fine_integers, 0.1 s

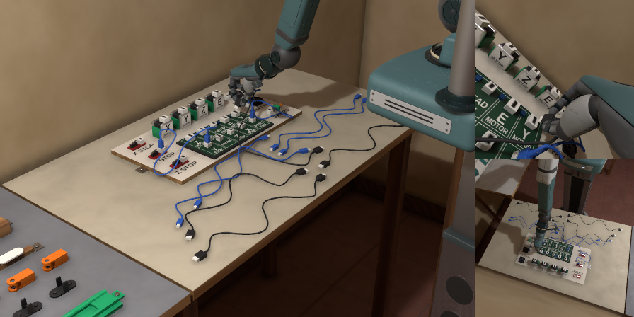R 694 36 66, 24 -5 -97, 97 11 23, 3, tips 15 35 124, 15 63 125, 6 44 65. Base. Camera -654 1175 867, 67 -56 -49, -64 -76 -1
69442,3643,6568,19542,21736,1875,323,1461,3511,12428,1536,6290,12541,632,4378,6483,0,0,0

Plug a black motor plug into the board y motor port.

69364,3977,6357,19500,21779,1883,0,1561,4211,12228,1636,5590,12341,595,4409,6475,-1,0,0
